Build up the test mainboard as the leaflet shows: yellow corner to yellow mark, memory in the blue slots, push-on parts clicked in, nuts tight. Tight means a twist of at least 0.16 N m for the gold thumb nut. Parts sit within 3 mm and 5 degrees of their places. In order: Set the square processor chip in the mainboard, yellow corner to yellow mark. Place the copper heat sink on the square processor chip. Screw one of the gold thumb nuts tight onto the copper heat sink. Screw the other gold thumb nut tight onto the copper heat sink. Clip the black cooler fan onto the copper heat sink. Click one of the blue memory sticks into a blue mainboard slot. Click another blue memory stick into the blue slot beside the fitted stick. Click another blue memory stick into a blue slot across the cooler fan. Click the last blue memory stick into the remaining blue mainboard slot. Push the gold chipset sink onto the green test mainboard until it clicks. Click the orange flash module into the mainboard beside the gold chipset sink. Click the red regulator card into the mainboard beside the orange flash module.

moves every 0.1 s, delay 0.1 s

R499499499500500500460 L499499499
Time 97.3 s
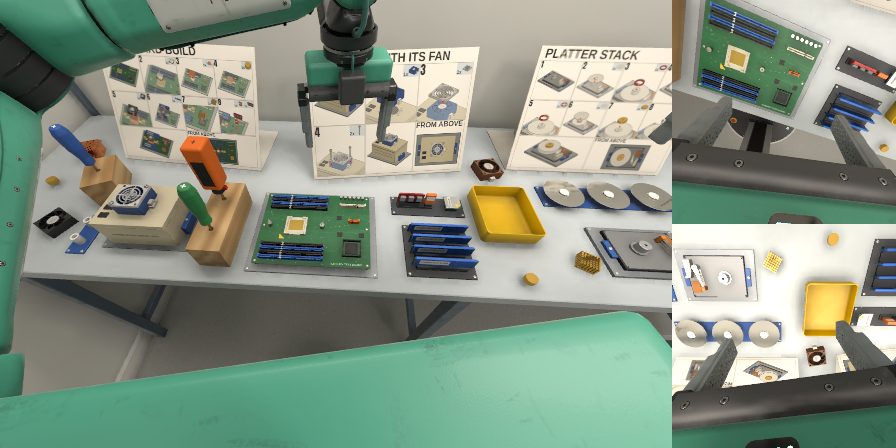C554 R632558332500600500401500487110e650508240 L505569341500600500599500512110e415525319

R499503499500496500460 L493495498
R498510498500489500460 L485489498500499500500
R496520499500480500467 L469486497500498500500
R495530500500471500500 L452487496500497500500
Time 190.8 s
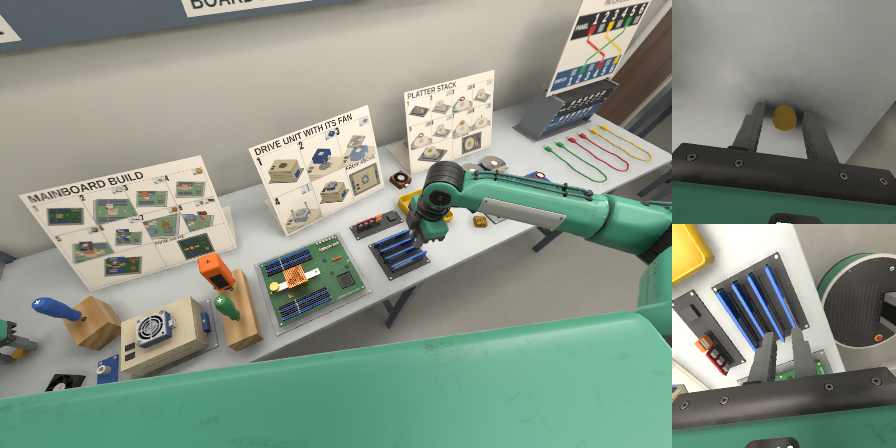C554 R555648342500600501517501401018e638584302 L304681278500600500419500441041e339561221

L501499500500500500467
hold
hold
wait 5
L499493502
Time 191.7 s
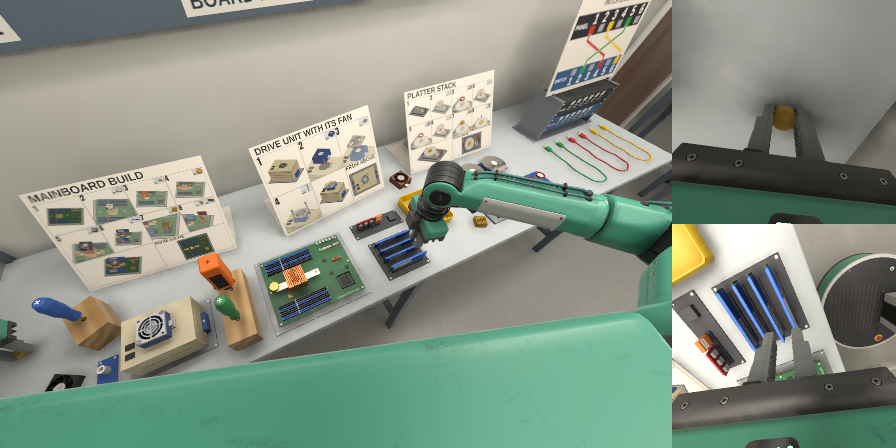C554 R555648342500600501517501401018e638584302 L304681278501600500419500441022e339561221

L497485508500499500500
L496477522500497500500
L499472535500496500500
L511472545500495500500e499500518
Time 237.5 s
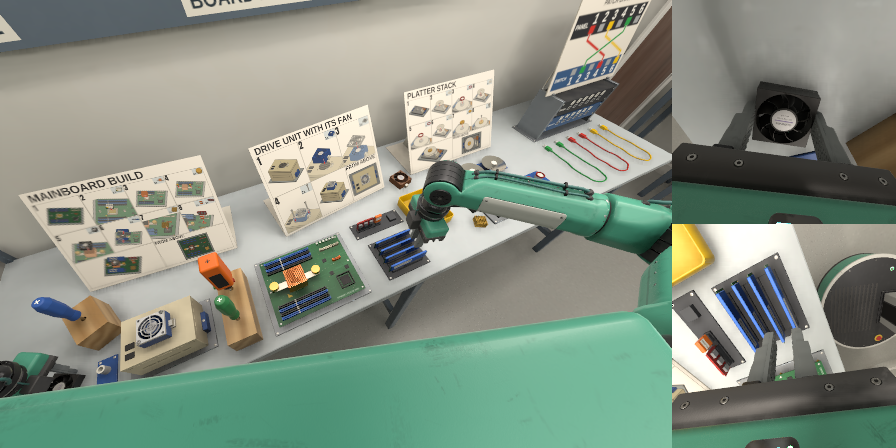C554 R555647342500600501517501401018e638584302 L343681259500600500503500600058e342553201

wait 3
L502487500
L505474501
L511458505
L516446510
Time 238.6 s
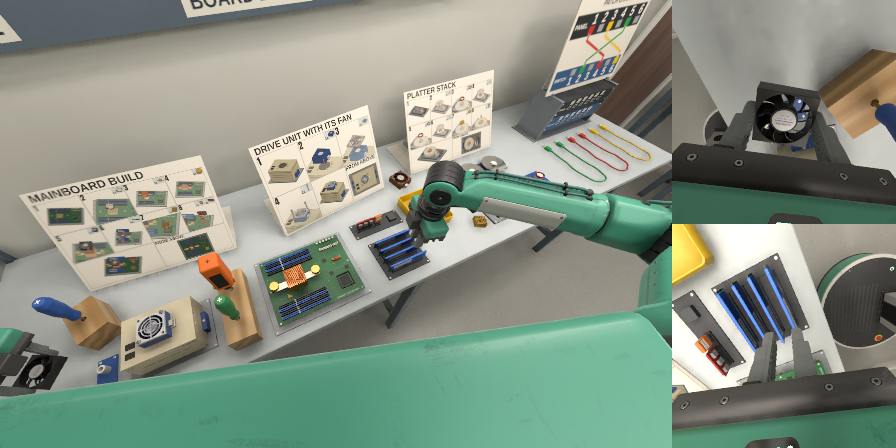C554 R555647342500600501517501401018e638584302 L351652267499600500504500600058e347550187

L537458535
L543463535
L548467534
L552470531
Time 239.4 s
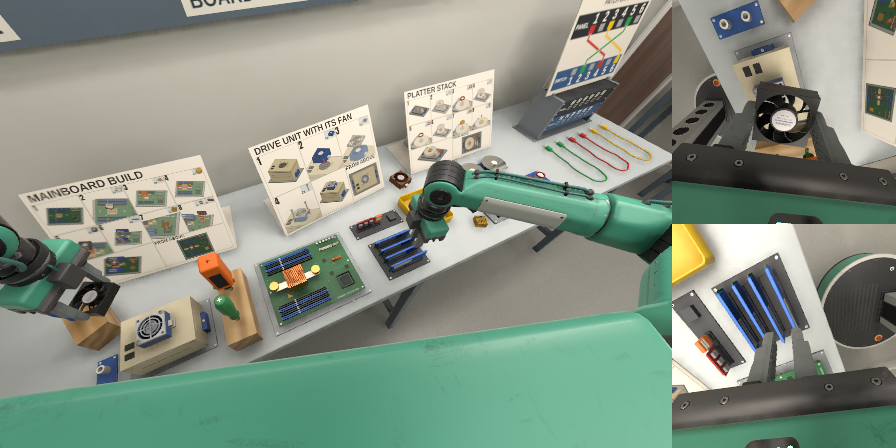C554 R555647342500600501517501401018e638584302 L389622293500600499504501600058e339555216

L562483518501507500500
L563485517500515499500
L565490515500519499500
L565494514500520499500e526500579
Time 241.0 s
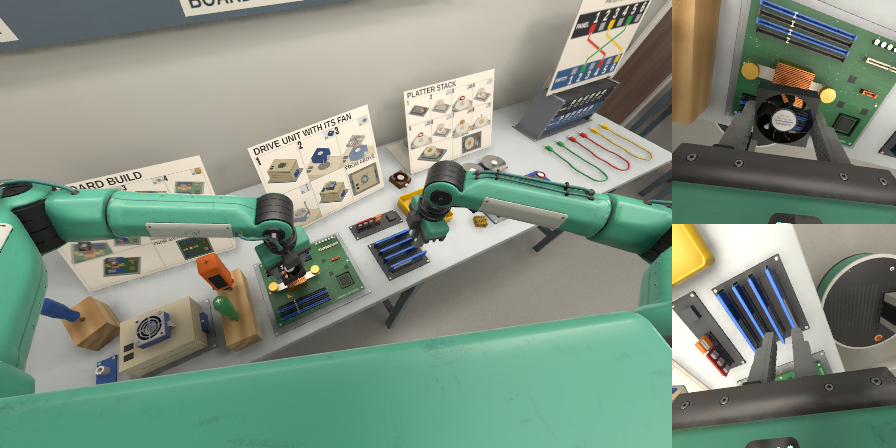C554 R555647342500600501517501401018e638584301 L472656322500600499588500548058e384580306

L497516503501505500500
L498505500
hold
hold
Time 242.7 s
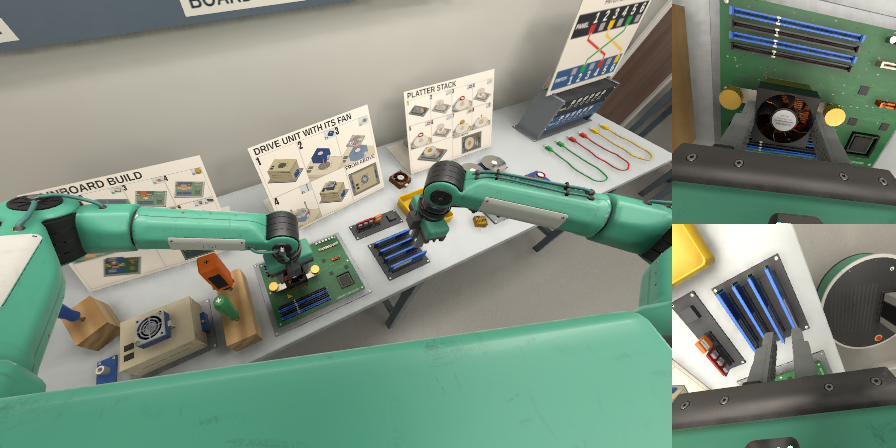C554 R555647342500600501517501401018e638584301 L472667324500600501591500542058e385584306

L499514499
hold
hold
L499510499
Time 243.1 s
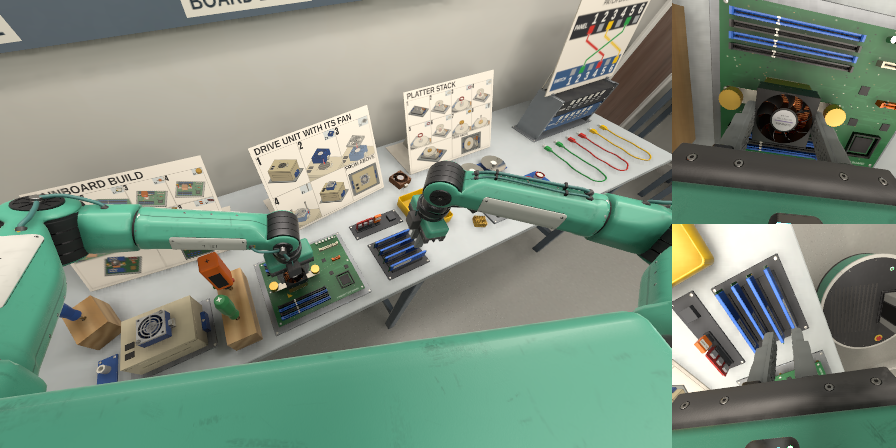C554 R555647342500600501517501401018e638584302 L472667325499600501591500542058e386585307

L499506499
L499502499
L499498499
hold
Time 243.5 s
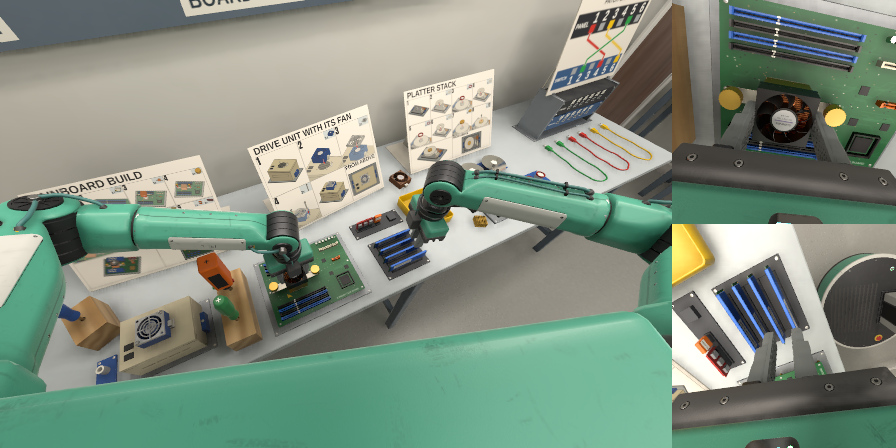C554 R555647342500600501517501401018e638584301 L472667324499600501591500542058e386584306

hold
hold
L500499499500500500511
hold
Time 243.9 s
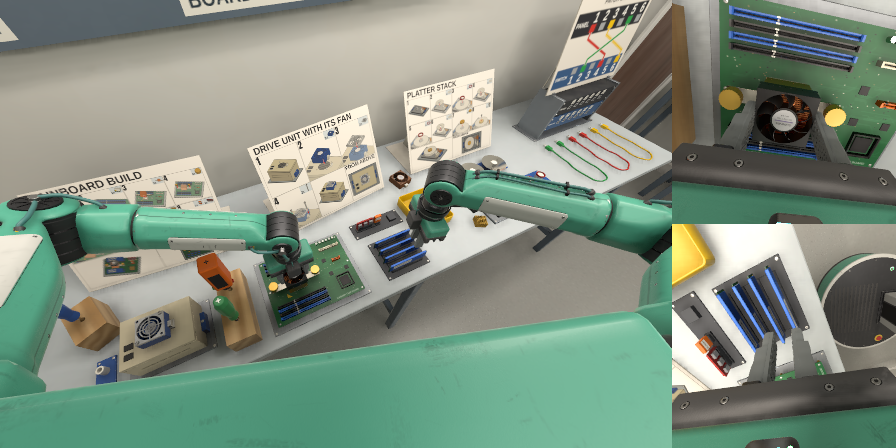C554 R555647342500600501517501401018e638584301 L472667324499600501591500542067e386584305

hold
hold
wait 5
L500499498
hold
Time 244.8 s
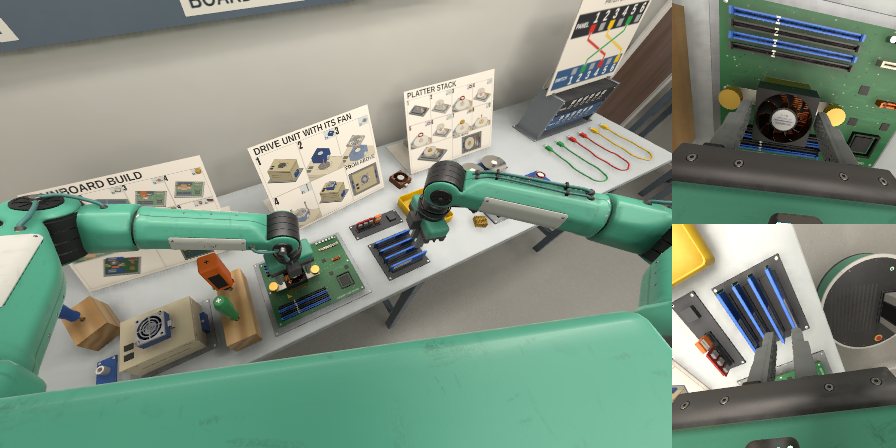C554 R555647342500600501517501401018e638584301 L472667324499600501591500542069e386584305

hold
L499500499
R499501499 L499498499
R499509498500496500500 L499490499
R500520498500492500500 L498480501
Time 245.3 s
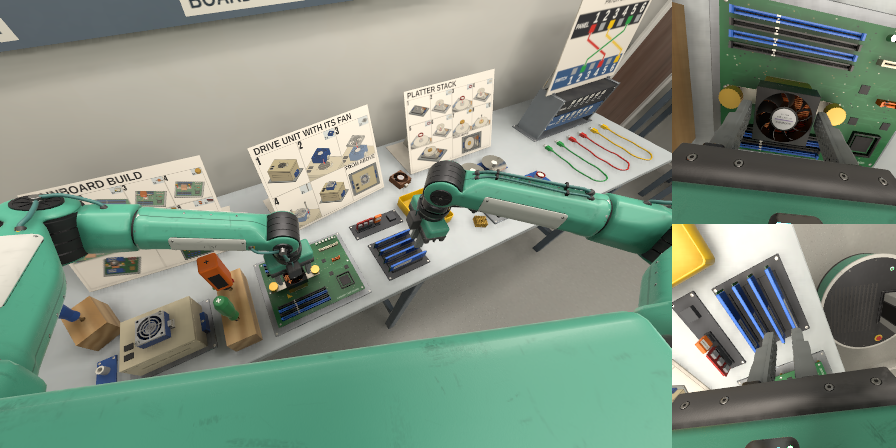C554 R555647342500600501517501401018e638584301 L472667324499600501591500542069e386584305

R500532498500488500500 L491475509
R499539498500485500500 L482475519
R499535498500486500500 L471479529
R499525498500490500500 L463483535
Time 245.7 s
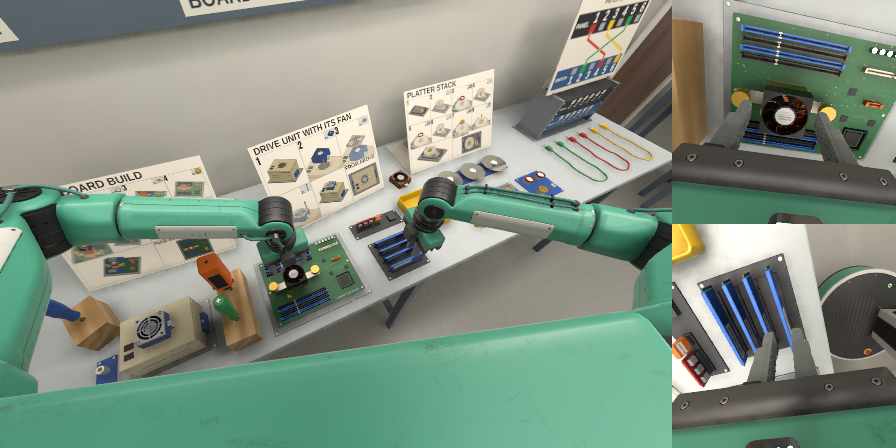C554 R555660341500600500533500406018e636588301 L469657328499600501591500542069e382578305

R499512498501495500500 L456487535e479482488
L452489531
L447491522499500500500
L444492513
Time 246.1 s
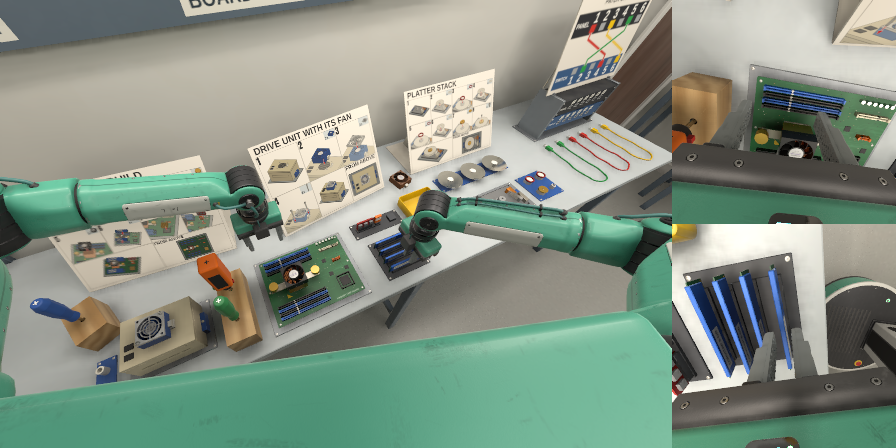C554 R556668341500600500542500409018e636591300 L451652343499600501591500542069e373571299

L442494502
L442495493
L445496486500500500500
L450496484
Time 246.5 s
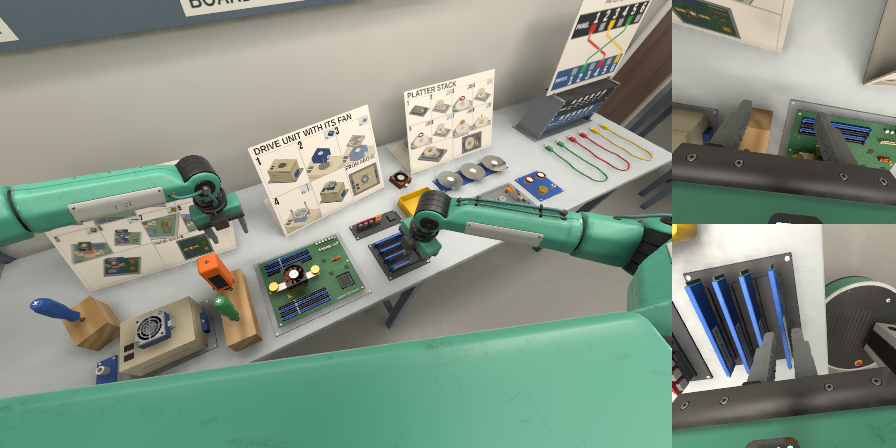C554 R556668341500600501542501409018e636591300 L427649345500600500591500542069e360567286

L462497485e482493473
L475498489e490494484
L488499495
L497499498
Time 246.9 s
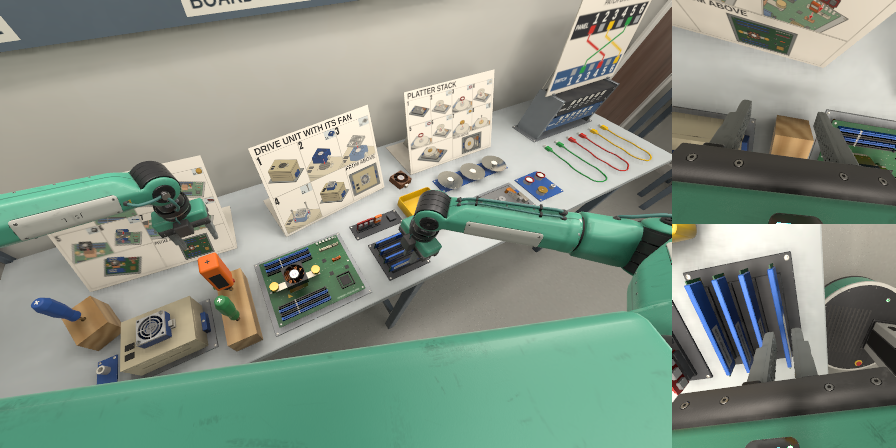C554 R556667341500600501542501409018e636591301 L410648340500600500591500542069e351564273

hold
hold
hold
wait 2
L501499499
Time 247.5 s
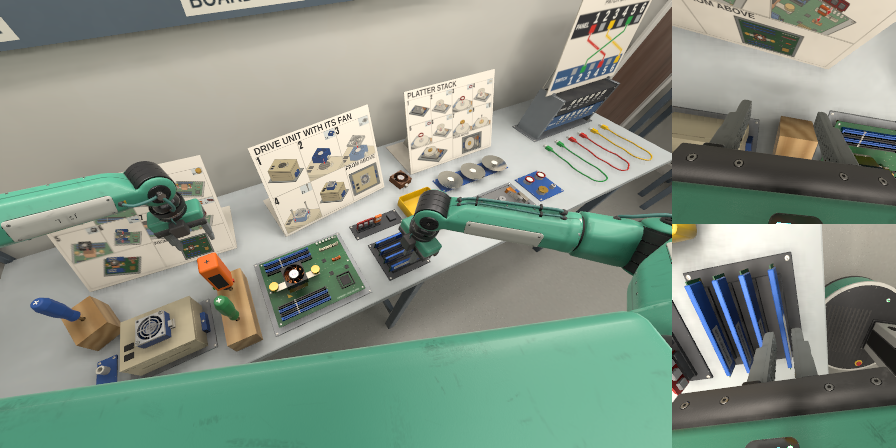C554 R556667341500600501542501409018e636591300 L409648340500600500591500542069e351564273

hold
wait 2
R501507501499500499500
R503516502498500499500
R502519501
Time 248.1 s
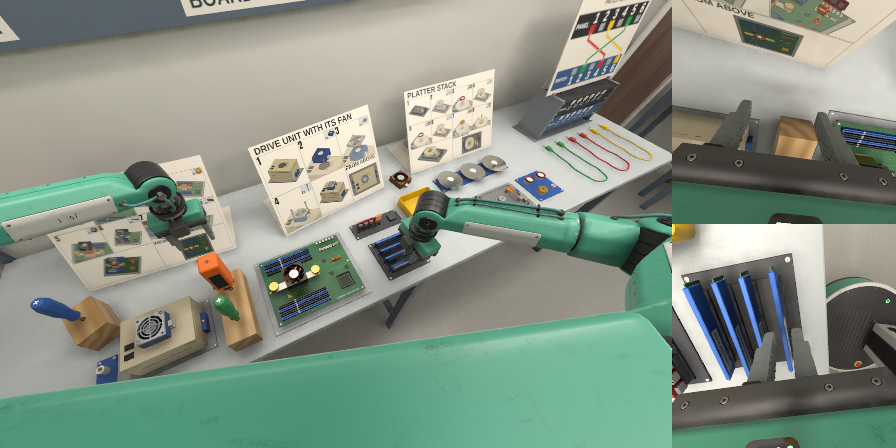C554 R556671342501600499542499409018e635592301 L409648340500600500591500542069e351564273

R502517500
R501510500
R500503499500500500500
hold
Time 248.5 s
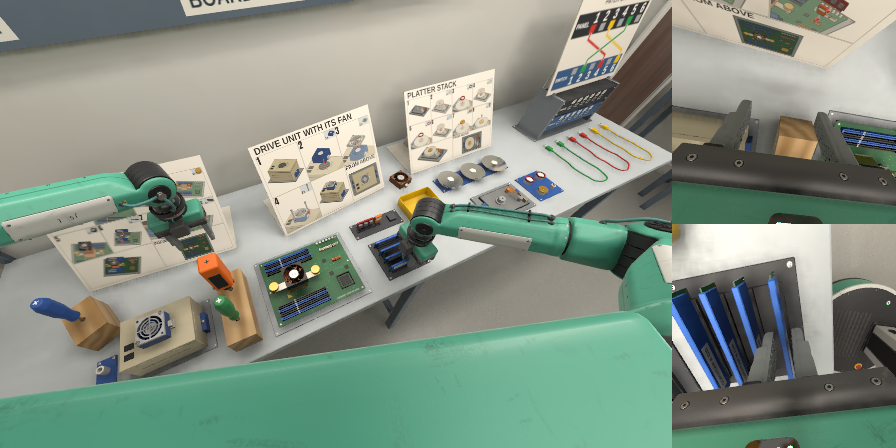C554 R557676342501600498542498409018e634594301 L409648340500600500591500542069e351564273

hold
R500499499500500500482
hold
hold
R500499500
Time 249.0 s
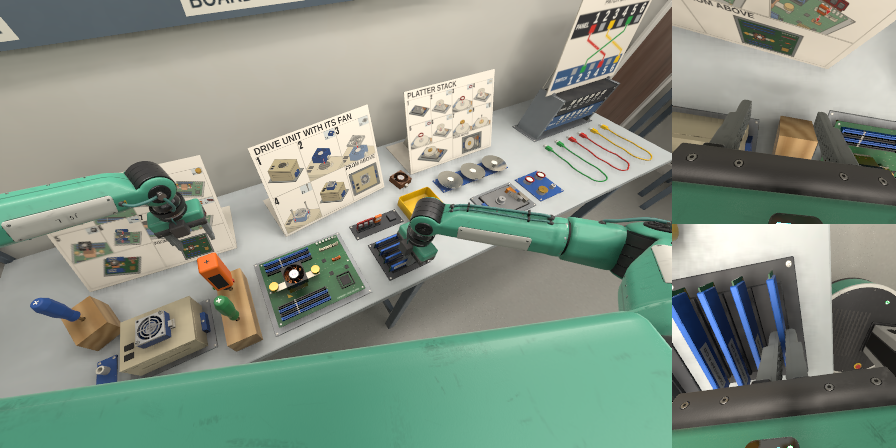C554 R557676342501600498542498409005e634594301 L409648340500600500591500542069e351564273

hold
hold
R500492500
R498486499
R490483494
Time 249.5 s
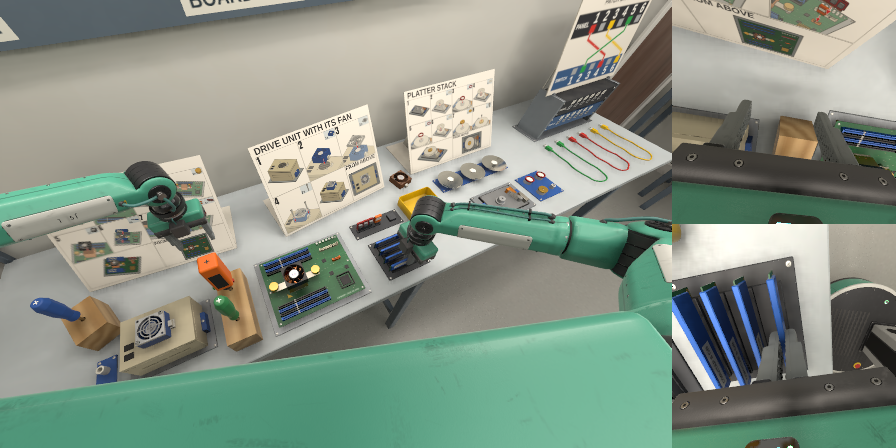C554 R556674342501600498542498409005e634594301 L409648340500600500591500542069e351564273

R480484488
R467480483501500500500
R457477480
R451478478
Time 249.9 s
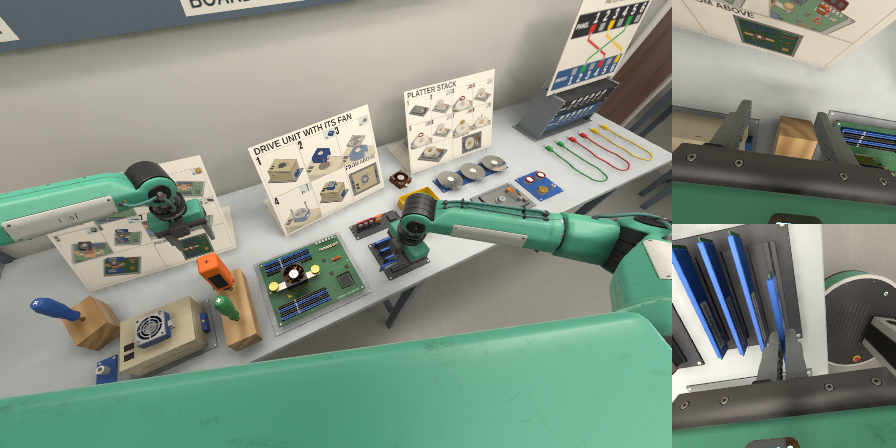C554 R543665336501600499542499409005e628595306 L409648340500600500591500542069e351564273

R448483477e463513526
R447489476501500500500
R447495475
R448502473
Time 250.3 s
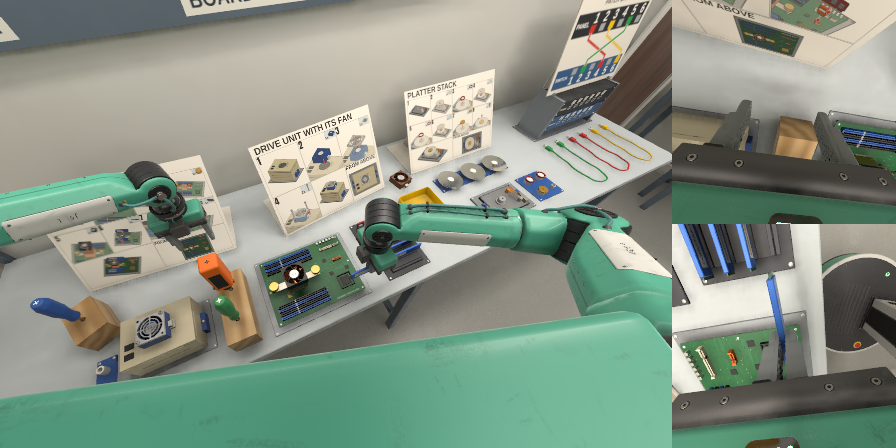C554 R523660327501600500542500409005e616600314 L409648340500600500591500542069e351564273

R449506472 L501499499
R449508471
R450510471501500501500
R453512471
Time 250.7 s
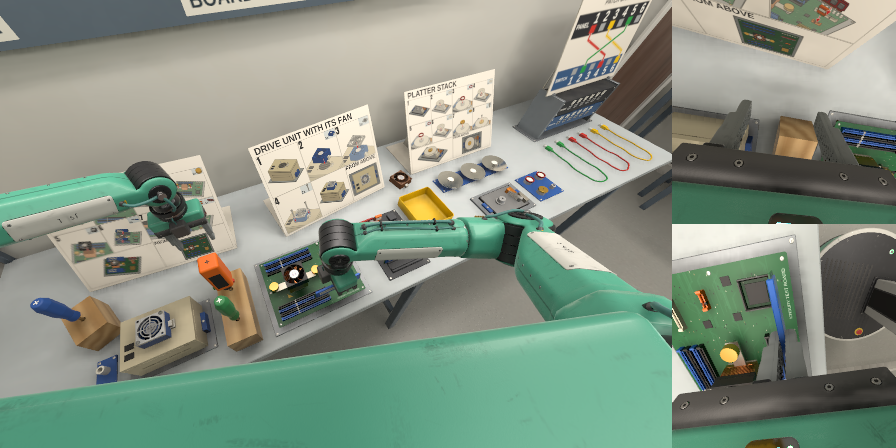C554 R500663315501600500542499409005e594610319 L409648340500600500591500542069e351564273

R457511473
R467509479
R478506486
R490503493
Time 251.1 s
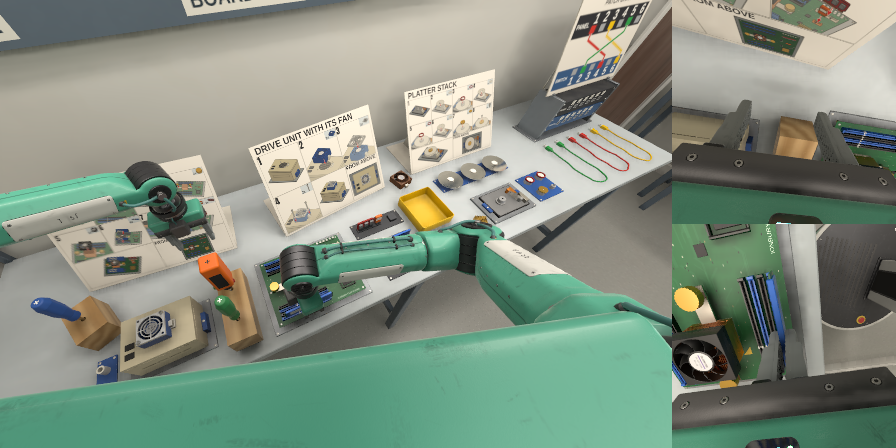C554 R484668305501600501542500409005e575618319 L409648340500600500591500542069e352564273

hold
hold
hold
hold
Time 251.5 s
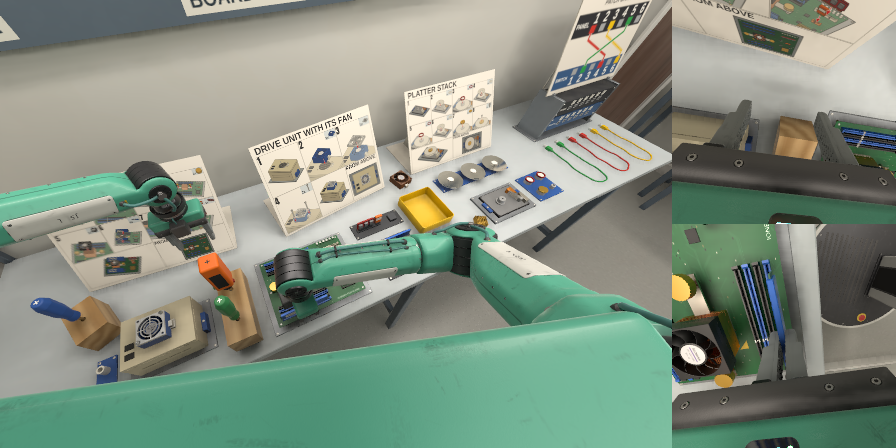C554 R482669304501600501542500409005e572619318 L409648340500600500591500542069e351564273

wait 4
R503502503500501500500
R504506507499501501500
R503509505
R502510501
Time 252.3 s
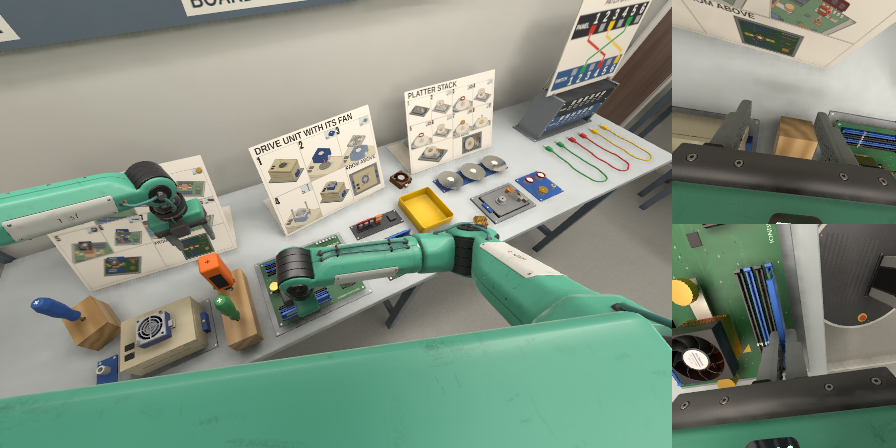C554 R483670306500600500541500409005e574619318 L409648340500600500591500542069e351564273

R501510499501500500500
R501511500
R502513500
R502515500
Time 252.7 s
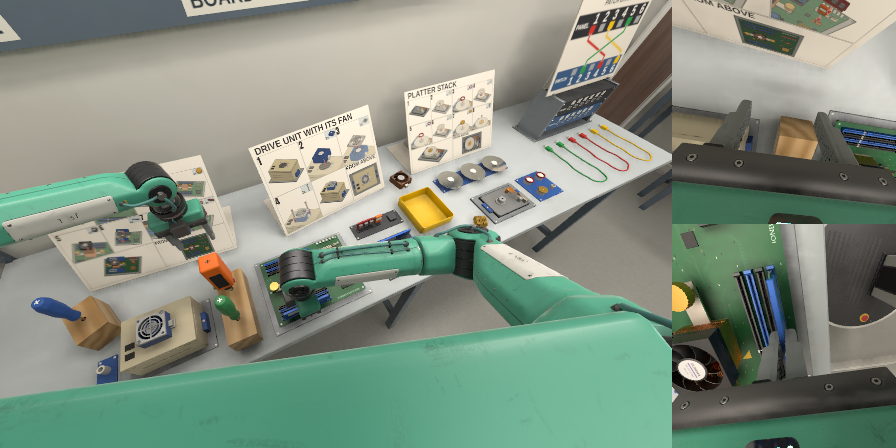C554 R482674307500600500541500409005e574620318 L409648340500600500591500542069e351564273

R502513500
hold
R502514500
hold
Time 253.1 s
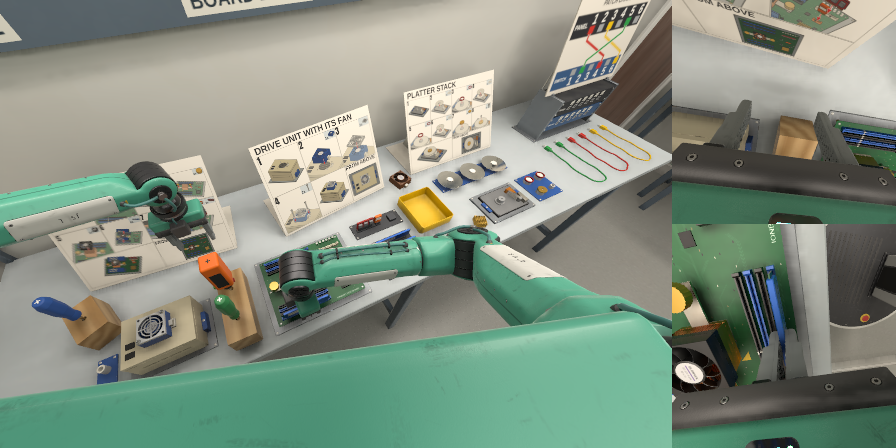C554 R482674307500600500542500409005e573621318 L409648340500600500591500542069e351564274

R502513500
R502510500
R502506500
R502502500
R502498499
hold
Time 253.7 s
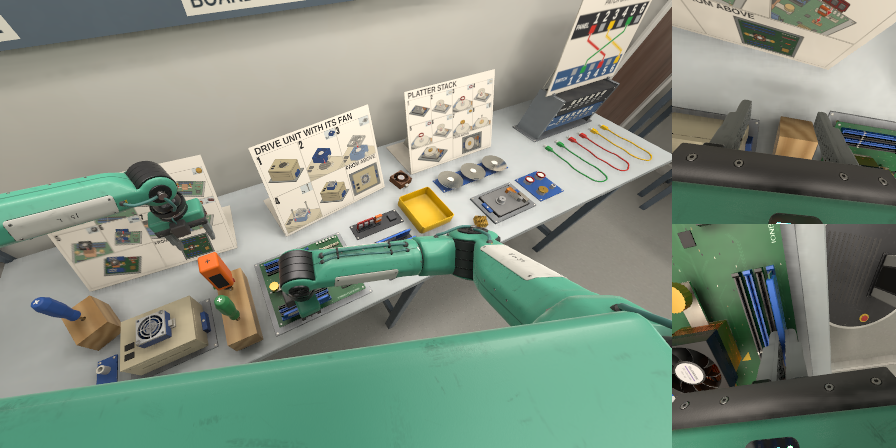C554 R483674306500600500542500409005e574620317 L409648340500600500591500542069e352564273

hold
hold
hold
R501498500
R501499500500500500510
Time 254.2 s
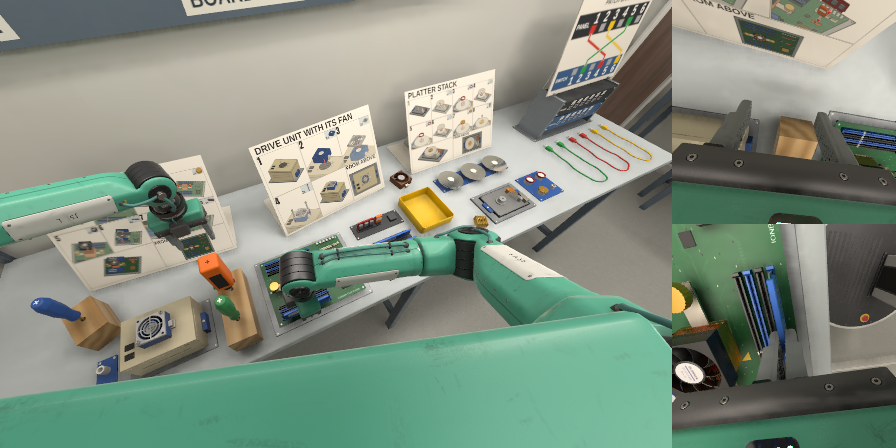C554 R483674306500600500542500409005e574621317 L409648340500600500591500542069e351564273

R501499500500500500508
hold
hold
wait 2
R501488499
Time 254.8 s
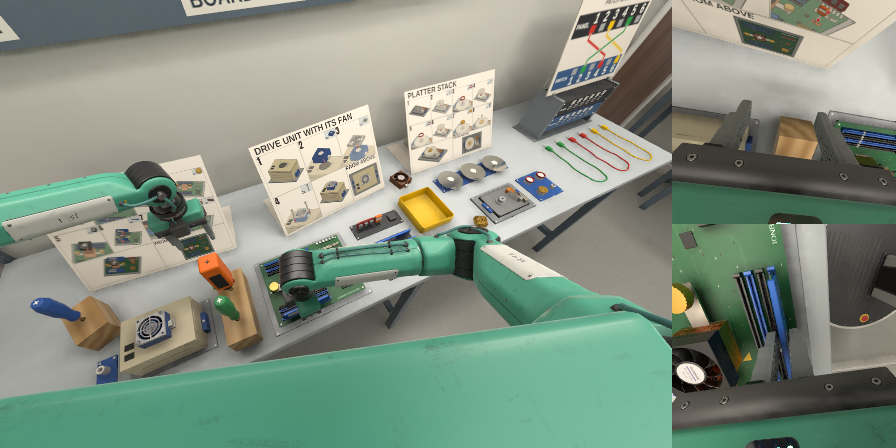C554 R482674306500600500542500409013e574620317 L409648340500600500591500542069e351564273

R504477500500500500505
R515475507
R529479515
R543485524e543480505
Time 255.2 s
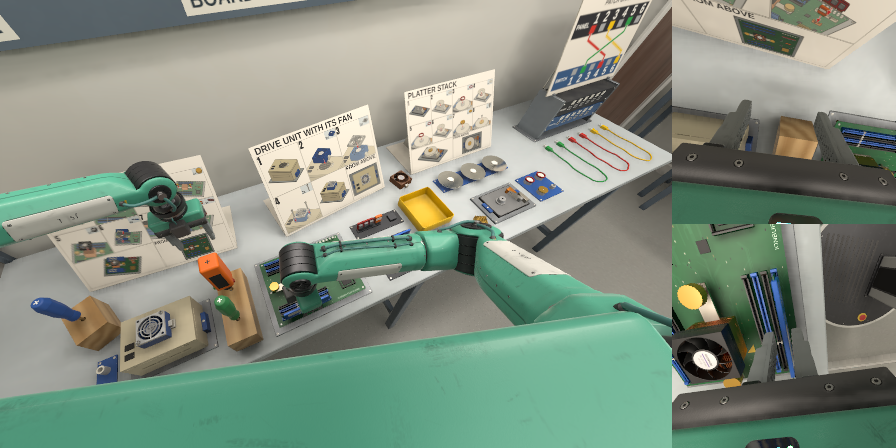C554 R485667308500600500542500409018e576618319 L409648340500600500591500542069e352564273

R552492530e553477501
R556497532499500500500
R556500532
R556502531
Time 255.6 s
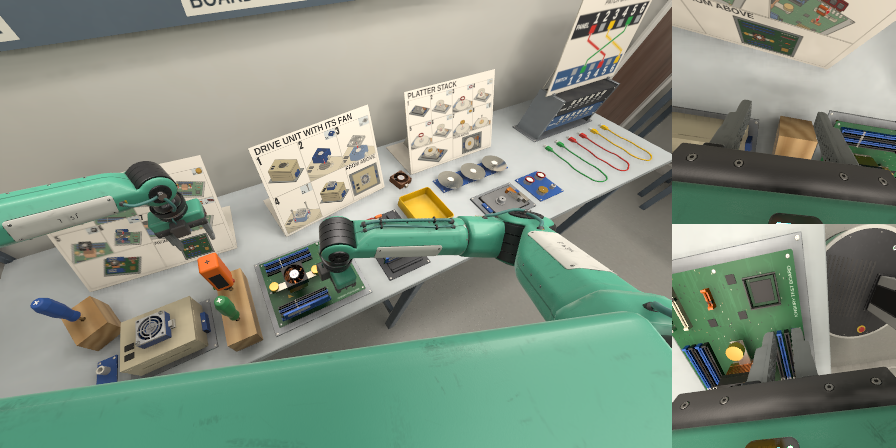C554 R505663320500600500541500409018e597609319 L409648340500600500591500542069e351564273

R556504531
R556505532
R555505532
R554505532499500499500
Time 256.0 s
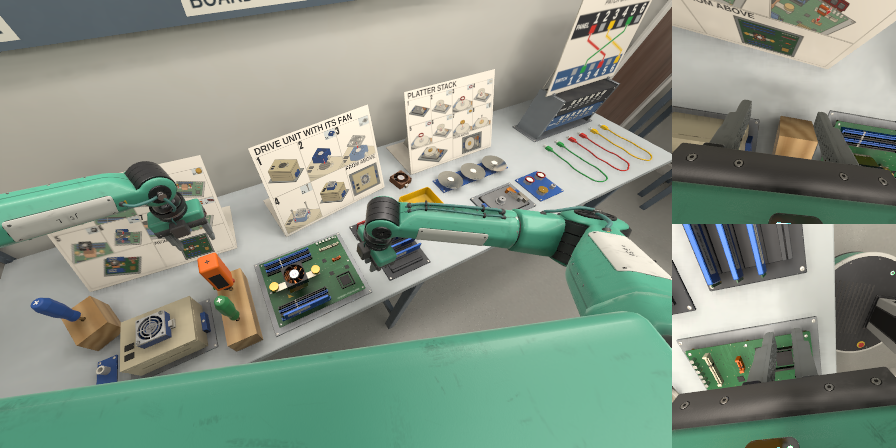C554 R529664334500600499542499409018e618600312 L409648340500600500591500542069e351564273

R551505530
R540504523
R527502515
R514501507
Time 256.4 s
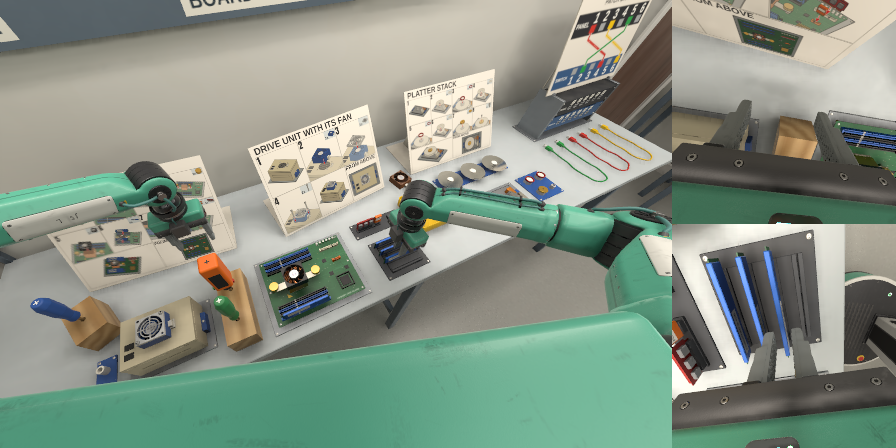C554 R550666347500600498542498409018e630593305 L409648340500600500591500542069e351564273

hold
hold
hold
hold
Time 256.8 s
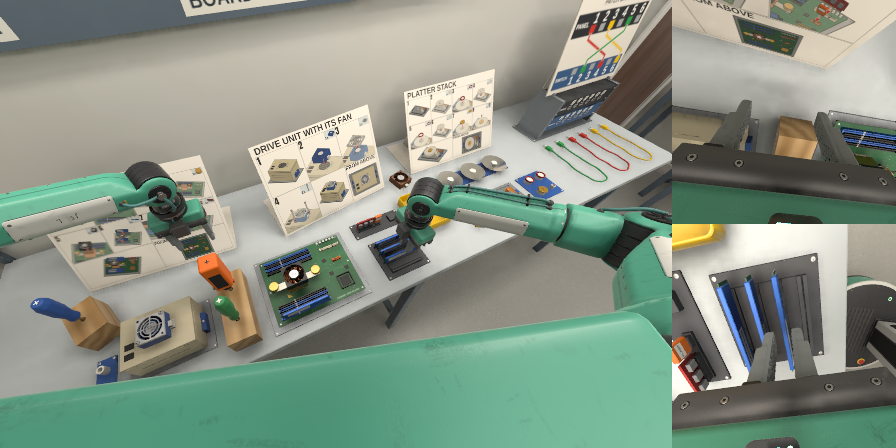C554 R554667349500600498542498409018e632592304 L409648340500600500591500542069e351564273

hold
R499499498
hold
hold
hold
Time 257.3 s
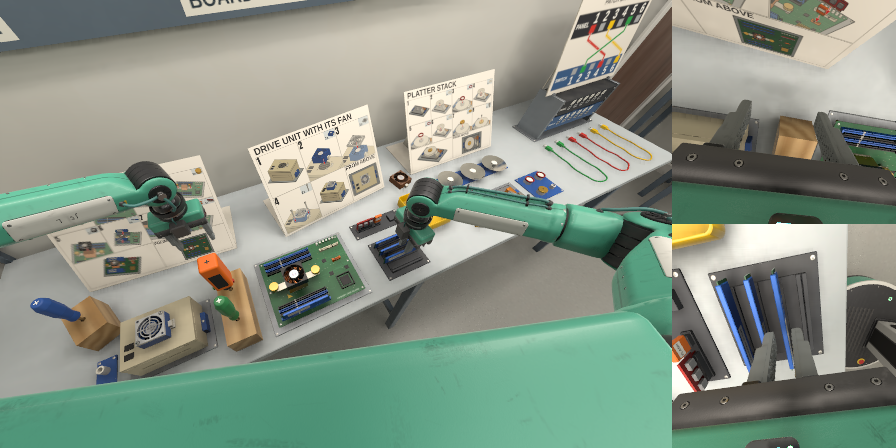C554 R553667349500600498542498409018e632592304 L409648340500600500591500542069e351564273

R500508499501500501500
R500517499
R500521499
R500519499501499500500
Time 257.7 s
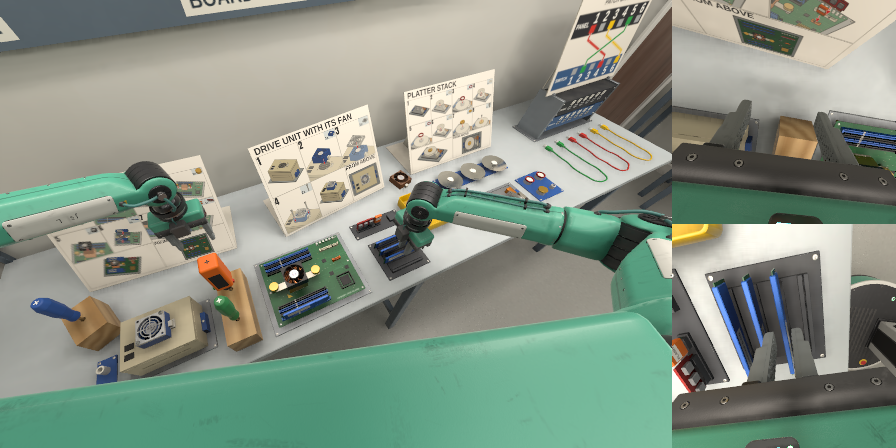C554 R553672349500600499542499409018e631595304 L409648340500600500591500542069e351564273

R500511499
hold
R500499499
R500499499500501500482
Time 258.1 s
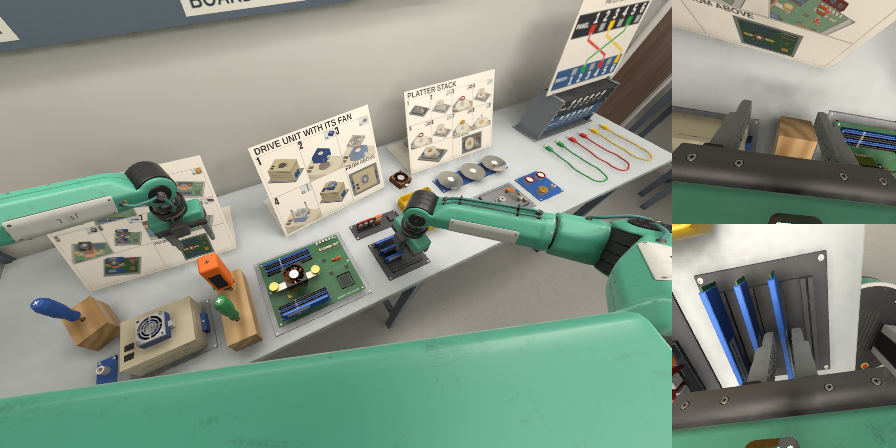C554 R553676349500600500542500409018e630596304 L409648340500600500591500542069e351564273

hold
hold
hold
hold
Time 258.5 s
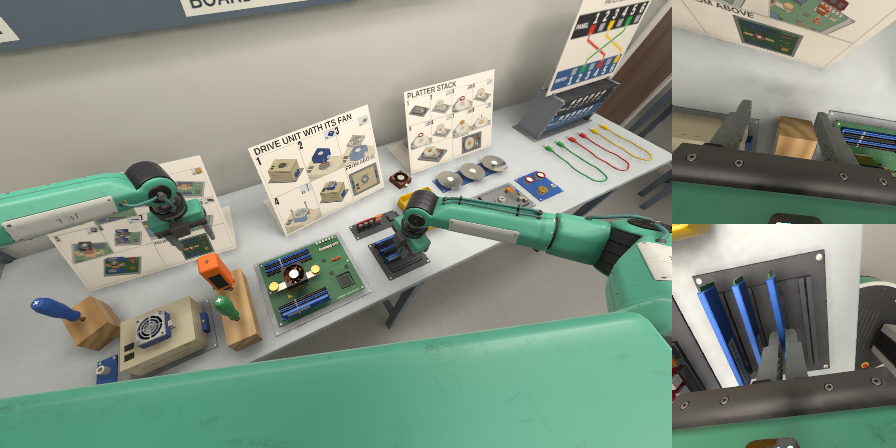C554 R553676349500600499542500409005e630596304 L409648340500600500591500542069e351564273

hold
R499492500
R497486498
R486482493e496496507
R473482486e489499512
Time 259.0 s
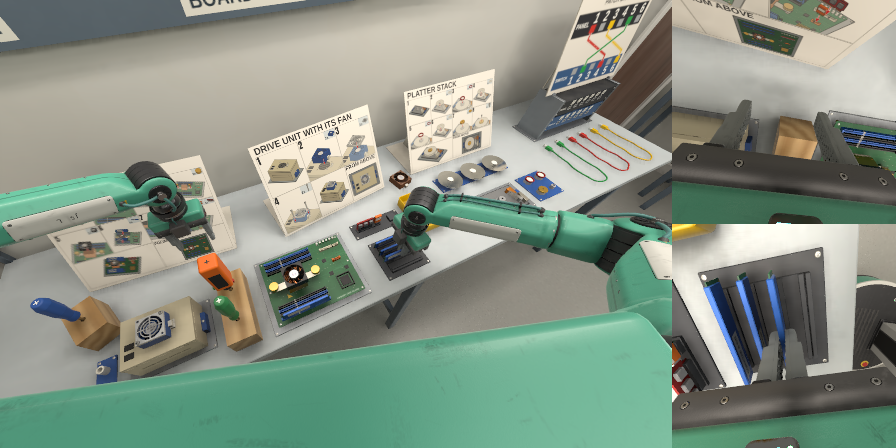C554 R552672348500600500542500409005e630595304 L409648340500600500591500542069e351564273

R459480479
R450480474
R445484471
R443490470
